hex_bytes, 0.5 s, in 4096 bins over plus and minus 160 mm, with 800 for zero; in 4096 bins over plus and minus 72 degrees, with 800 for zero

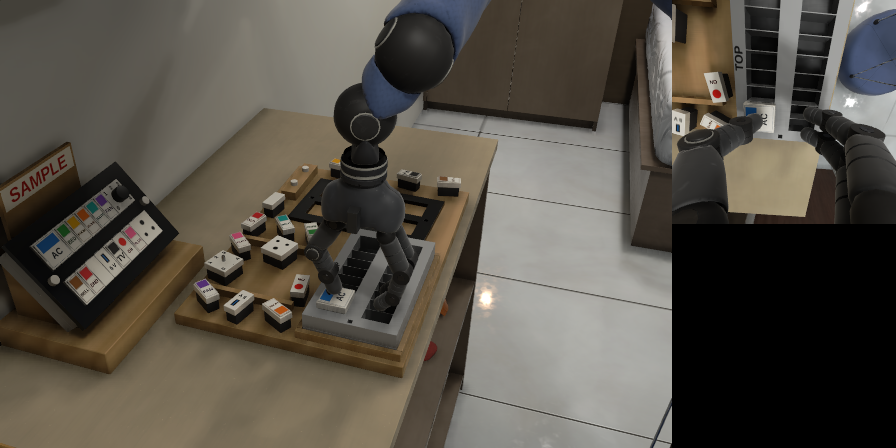R 29 601 777, -1 100 0, 95 1 -31, 52, tips 0 -40 177, 15 35 178, -15 34 178. Base. Camera 697, -1 54 84, 100 1 0

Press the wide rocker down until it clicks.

8067E78D8800800800A928008207FC800800800800800800800800800
